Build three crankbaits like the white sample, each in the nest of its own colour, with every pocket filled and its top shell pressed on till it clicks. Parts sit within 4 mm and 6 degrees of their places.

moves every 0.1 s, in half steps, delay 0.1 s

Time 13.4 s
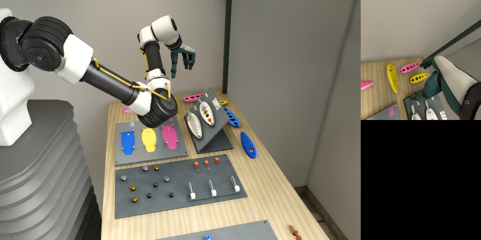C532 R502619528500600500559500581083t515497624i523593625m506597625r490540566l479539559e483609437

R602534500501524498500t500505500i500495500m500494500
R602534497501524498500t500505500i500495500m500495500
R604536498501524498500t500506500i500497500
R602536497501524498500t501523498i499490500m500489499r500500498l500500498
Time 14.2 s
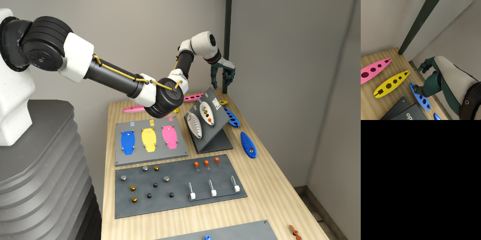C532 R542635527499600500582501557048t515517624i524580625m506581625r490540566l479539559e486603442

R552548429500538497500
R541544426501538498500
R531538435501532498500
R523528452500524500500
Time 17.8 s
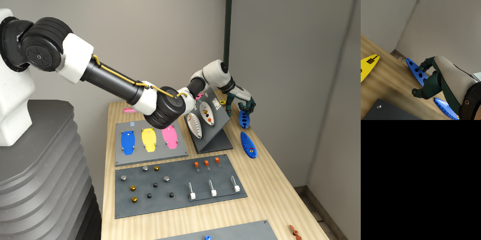C532 R556656506500600500597500523060t515509624i524584625m506585625r490540566l479539560e487605431

R500498497500506500500
R505498494500514500500
R510502490500526500500
R517502488500534500500
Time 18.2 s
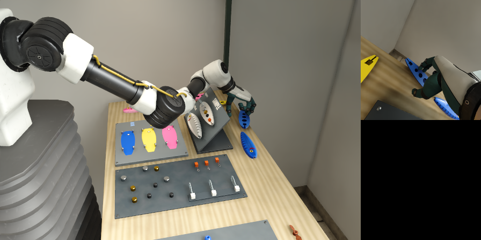C532 R557657505500600500598500519060t515509624i524584625m506585625r490540566l479539560e487606432

R518506487500538500500
R518508487500538500500
R512514489500530500500
R505520494501518498500
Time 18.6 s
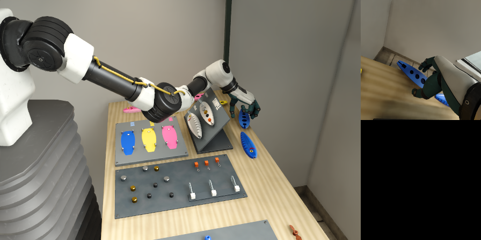C532 R561658503499600500600501494060t515509624i524584625m506585625r490540566l479539560e484606441

R501518496
hold
hold
hold
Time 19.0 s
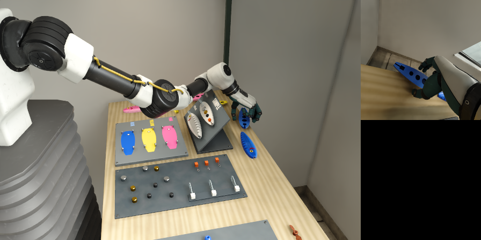C532 R562661503500600501599500486061t515509624i524584625m506585625r490540566l479539560e482606445

Rt500507500i500495500m500495500
hold
R497504498498500499500i500495500m500495500
Ri500495500m500495500
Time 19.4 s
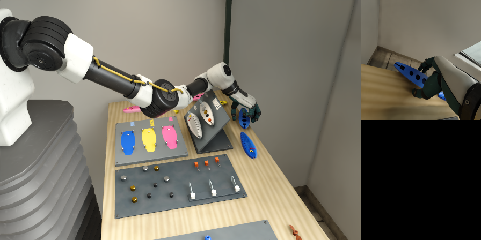C532 R562661503499600501599501487056t515509624i524580625m506581625r490540566l479539560e482606445

Ri500495500m500495500
Ri500495500m500495500
Rt500501500i500495500m500495500
Ri500495500m500495500
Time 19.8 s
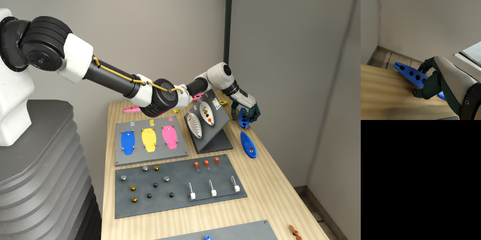C532 R562661503499600501599501486049t515509624i524573625m506574625r490540566l479539560e482605445

Ri500495500m500495500
Ri500495500m500495500
Ri500495500m500495500
Ri500495500m500495500
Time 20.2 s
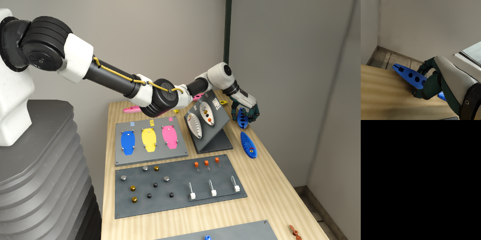C532 R562661503499600501599501486044t515508624i524567626m506567625r490540566l479539560e482605445

Ri500495500m500495500
Ri500494500m500495500
Rt500504501i500499500m500499500
Rt501510500i500498499m500498499r500500499l500500499
Rt501515499i499496498m500496498r500500497l500500497
